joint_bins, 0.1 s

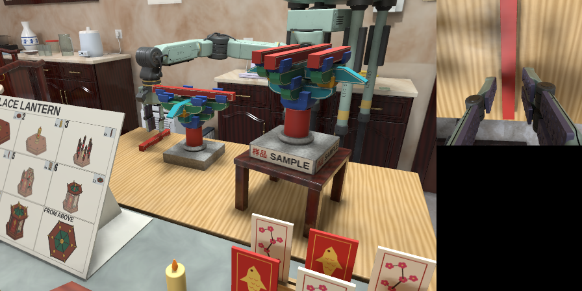R joints 57 97 -94 71 -83 88 -11, 808 -231 59, 0 0 -100, 43 -90 1, 33. Torso joints 614. Base. Camera 1338 696 421, -62 -68 -39, -74 68 -2

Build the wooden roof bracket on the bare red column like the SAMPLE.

128 126 127 129 127 126 129 69 128 128 128 128
